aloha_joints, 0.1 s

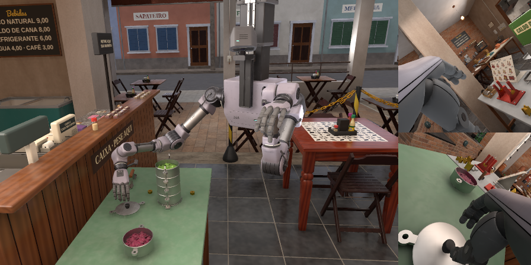R joints 28 32 69 69 -76 -61, 583 -417 854, 12 13 -98, 66 73 17, 43, tips 15 18 125, 23 76 126, 5 76 125, -13 76 122, -34 76 109. L joints 52 3 126 0 -106 0, 566 291 1298, 57 5 -82, -82 -2 -57, 96, tips 15 12 123, 26 -105 124, 5 -106 125, -16 -106 122, -40 -102 103. Torso joints 459. Base. Camera 1406 619 1601, -78 -55 -31, -57 82 -3
[0.900, 0.052, 2.199, 0.002, -1.850, 0.003, 1.00, 0.015, 0.012, 0.123, 0.026, -0.105, 0.124, 0.005, -0.106, 0.125, -0.016, -0.106, 0.122, -0.040, -0.102, 0.103, 0.497, 0.563, 1.202, 1.205, -1.324, -1.063, 0.45, 0.015, 0.018, 0.125, 0.023, 0.076, 0.126, 0.005, 0.076, 0.125, -0.013, 0.076, 0.122, -0.034, 0.076, 0.109, 0.459, 0.000, 0.000, 0.000]

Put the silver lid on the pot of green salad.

[0.901, 0.052, 2.198, 0.002, -1.852, 0.003, 1.00, 0.015, 0.012, 0.123, 0.026, -0.105, 0.124, 0.005, -0.106, 0.125, -0.016, -0.106, 0.122, -0.040, -0.102, 0.103, 0.498, 0.559, 1.191, 1.204, -1.319, -1.073, 0.44, 0.016, 0.018, 0.125, 0.023, 0.076, 0.126, 0.005, 0.076, 0.125, -0.014, 0.077, 0.122, -0.034, 0.077, 0.109, 0.459, 0.000, 0.000, 0.000]
